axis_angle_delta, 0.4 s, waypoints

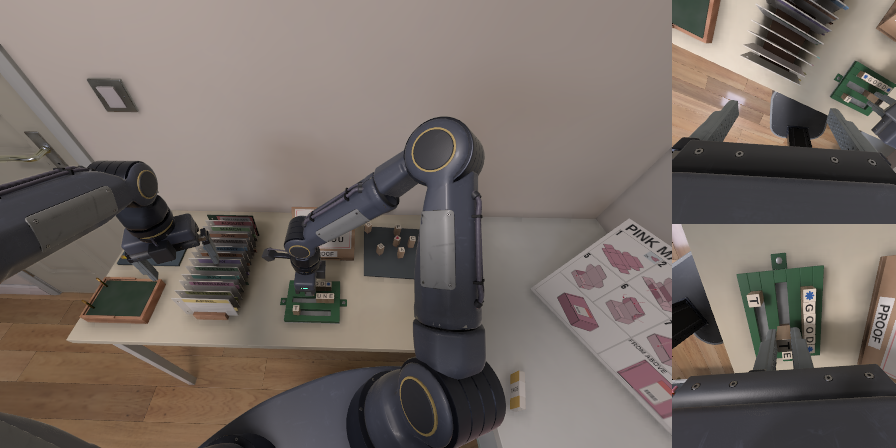R 405 -79 91, 0 0 -100, 93 -36 0, 16. L 444 166 276, 0 0 -100, 0 -100 0, 110. Base. Camera 46 -26 776, 61 -22 -76, -34 -94 0

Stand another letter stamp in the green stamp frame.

right position: 0.0 0.0 -3.6; rotation: -0.56 -0.02 -0.83 0.1; gripper: 0.0
left position: 0.0 0.0 0.0
base: 0.0 0.0 0.0
